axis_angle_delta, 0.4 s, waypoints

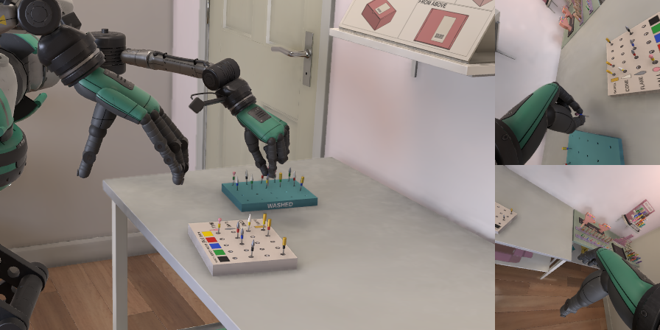R 370 -418 293, 0 0 -100, 100 0 0, 96, tips 15 -12 123, 21 106 124, 4 106 125, -13 107 122, -28 104 102. L 611 189 103, 20 13 -97, -70 71 -5, 0, tips 15 -36 124, 16 -53 126, 7 -44 72, -10 -40 64, -21 -39 58. Camera 438 -1421 614, 8 95 -30, 100 -7 4

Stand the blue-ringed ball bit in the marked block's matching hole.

right position: 0.0 0.0 0.0; rotation: 0.39 -0.64 -0.67 0.1
left position: -6.9 -15.1 -0.2; rotation: -0.06 0.06 1.00 9.5; thumb: 0.0 -0.2 -0.1; index: 0.0 0.1 0.0; middle: 0.0 0.0 0.0; ring: 0.0 0.0 0.0; little: 0.0 0.0 0.0
